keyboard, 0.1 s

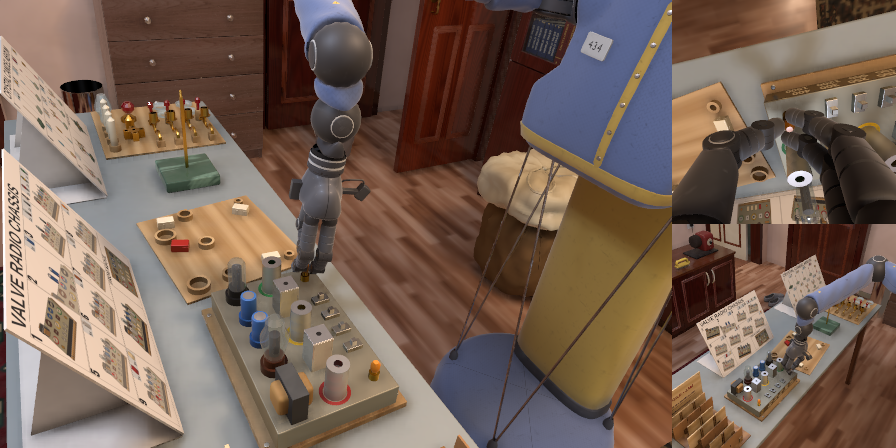R -10 562 729, -13 99 -7, 21 -4 -98, 0, tips 0 -10 176, 15 11 178, -15 7 177. Base. Camera 651, 4 55 83, 100 -8 0

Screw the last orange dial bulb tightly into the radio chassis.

> d1 k1 e10 l1
